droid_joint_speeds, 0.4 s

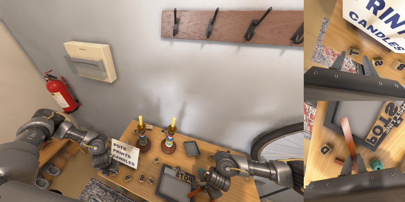R joints 55 39 -104 114 -66 -39 39, 314 -248 54, 0 -1 -100, 86 51 0, 16. L joints 64 46 -122 118 -48 -39 -19, 290 302 55, 0 0 -100, 15 -99 0, 52. Torso joints 932. Base. Camera 133 16 822, 75 15 -65, 19 -98 0

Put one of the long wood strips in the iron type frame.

[0.17, -0.65, -0.22, -0.18, -0.12, 0.09, 1.71, 1.00, 0.00, 0.00, 0.00, 0.00, 0.00, 0.00, 0.00, 0.53, 0.001, 0.000, 0.000, 0.000]
